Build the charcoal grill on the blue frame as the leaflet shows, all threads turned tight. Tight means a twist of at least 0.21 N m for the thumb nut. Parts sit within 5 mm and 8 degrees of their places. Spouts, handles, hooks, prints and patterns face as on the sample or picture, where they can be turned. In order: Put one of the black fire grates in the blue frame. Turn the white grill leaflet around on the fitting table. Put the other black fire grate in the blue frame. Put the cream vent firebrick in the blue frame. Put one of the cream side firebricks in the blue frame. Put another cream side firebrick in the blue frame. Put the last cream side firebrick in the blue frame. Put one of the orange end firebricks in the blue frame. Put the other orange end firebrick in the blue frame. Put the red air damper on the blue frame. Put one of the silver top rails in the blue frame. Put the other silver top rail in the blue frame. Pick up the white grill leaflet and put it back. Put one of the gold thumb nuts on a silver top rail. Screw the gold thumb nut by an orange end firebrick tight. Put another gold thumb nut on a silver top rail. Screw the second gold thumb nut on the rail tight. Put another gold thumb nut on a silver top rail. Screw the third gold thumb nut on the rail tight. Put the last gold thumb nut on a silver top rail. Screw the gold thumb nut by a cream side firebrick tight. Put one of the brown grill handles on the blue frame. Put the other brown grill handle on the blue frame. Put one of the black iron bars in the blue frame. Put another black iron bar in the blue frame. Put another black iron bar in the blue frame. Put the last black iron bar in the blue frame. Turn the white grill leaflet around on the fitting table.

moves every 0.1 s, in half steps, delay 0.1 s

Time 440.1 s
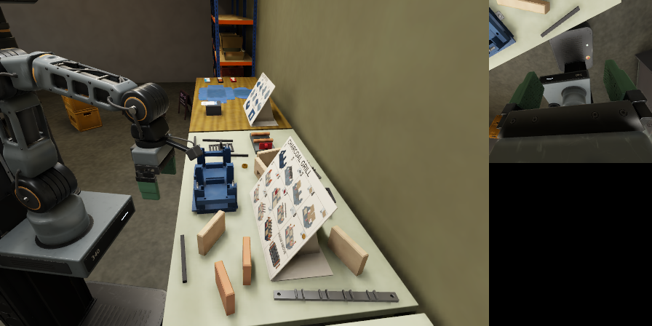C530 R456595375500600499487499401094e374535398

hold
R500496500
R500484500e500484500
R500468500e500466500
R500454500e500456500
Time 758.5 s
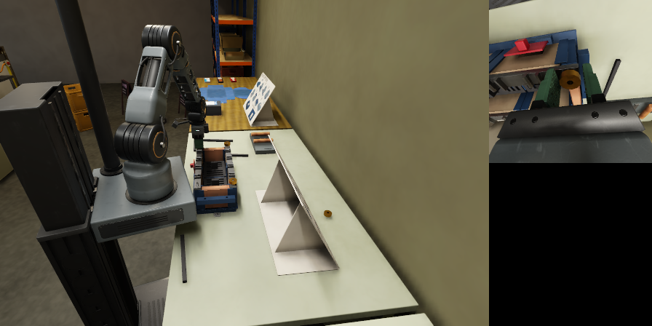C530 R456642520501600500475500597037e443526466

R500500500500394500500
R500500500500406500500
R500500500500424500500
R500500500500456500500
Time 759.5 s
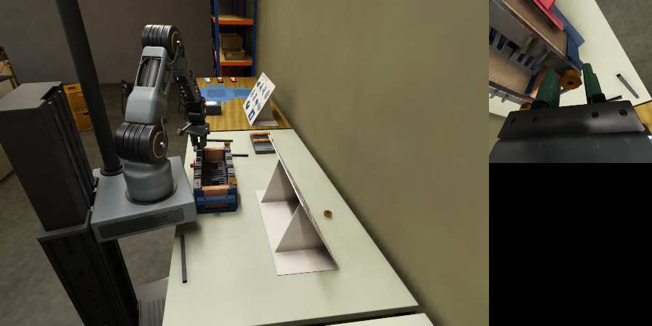C530 R456642520501600500411501545037e443526466

hold
hold
hold
hold
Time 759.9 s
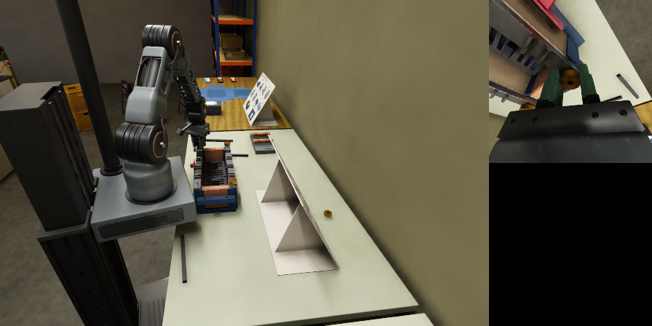C530 R456642520501600500411501545027e443526466

hold
R500500500500516500500
R500500500500544500500
R500500500500572500500
R500500500500594500500
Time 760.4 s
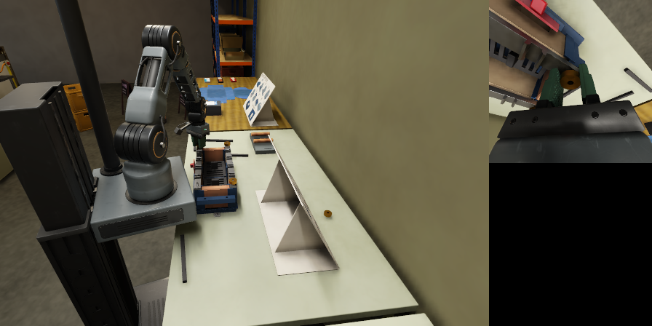C530 R456642520501600500422501563027e443526466

R500500500500604500500
R500500500502608501500
R500500500502610501500
R500500500502610501500
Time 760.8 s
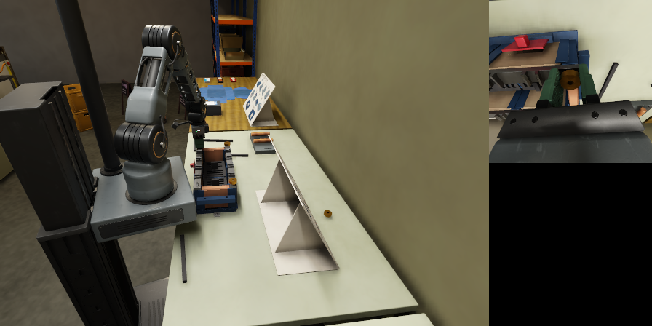C530 R456642520501600500477500597027e443526467

R500498500502610501500
R500498500503610499500
R500498500503610499500
R500498500503610499500
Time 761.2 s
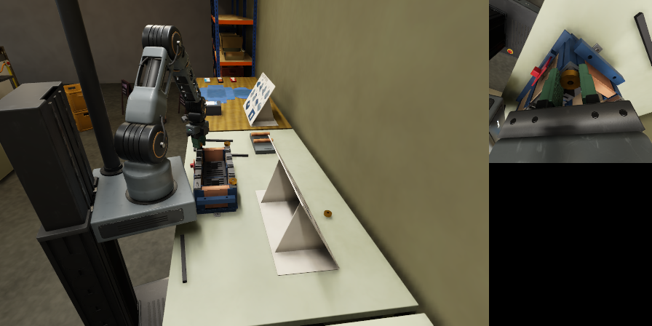C530 R456642520501600499563500578027e443526467

R500498500503610499500
R500498500503608499500
R500498500503610499500
R500498500503610499500
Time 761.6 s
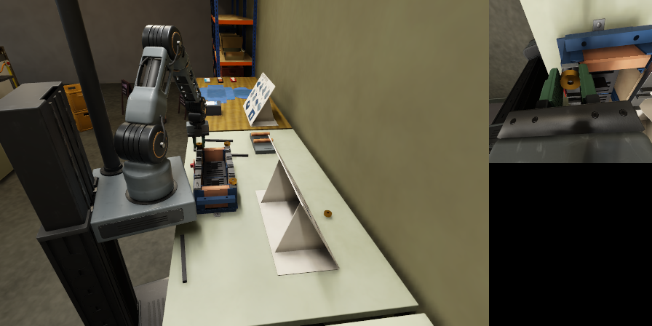C530 R456642520501600500600499509027e443526467

R500498500503610499500
R500498500503610499500
R500498500502610501500
R500498500502610501500
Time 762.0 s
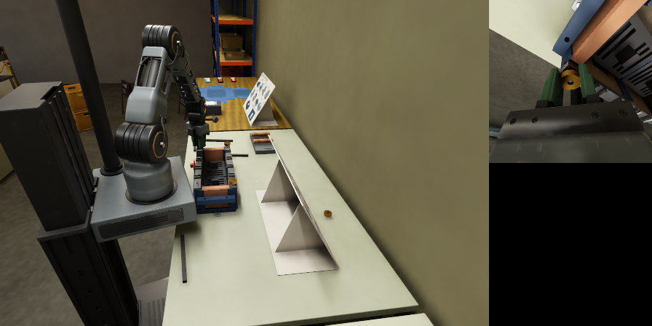C530 R456642520501600500575499434027e443526467

R500498500502610501500
R500498500502610501500
R500498500503608499500
R500498500503610499500
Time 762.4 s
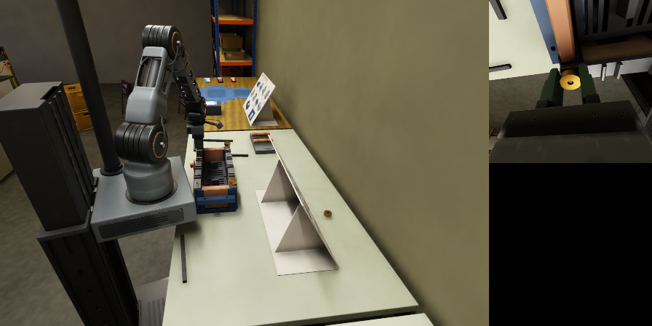C530 R456642520501600499504499400027e443526467

R500498500503610499500
R500498500503610499500
R500498500503610499500
R500498500503610499500
